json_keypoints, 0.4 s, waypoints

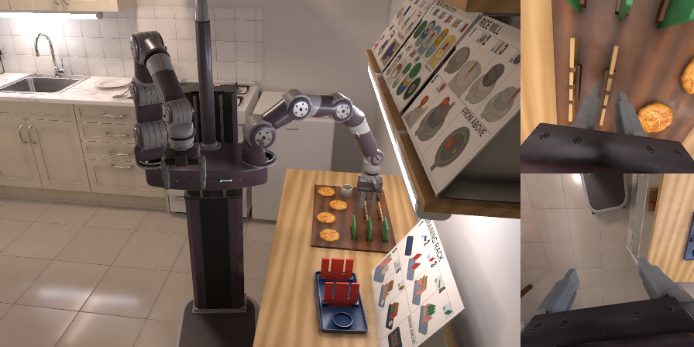R 347 -37 389, 0 0 -100, 0 100 0, 94. L -44 643 63, 0 0 -100, -19 -98 0, 30. Base. Camera 1459 144 998, -89 3 -46, 4 100 0
{"right": {"points": [346.7, -37.1, 508.9, 346.5, -94.4, 389.1, 346.5, 19.6, 388.8]}, "left": {"points": [-44.2, 642.3, 182.5, -48.5, 618.2, 62.5, -39.2, 667.0, 62.6]}, "base": [0.0, 0.0, 0.000]}

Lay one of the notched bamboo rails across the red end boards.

{"right": {"points": [346.8, -37.6, 508.9, 346.6, -94.7, 389.0, 346.6, 19.3, 388.9]}, "left": {"points": [-43.4, 642.4, 158.1, -47.5, 618.1, 38.0, -38.6, 667.0, 38.1]}, "base": [0.1, 0.1, 0.000]}
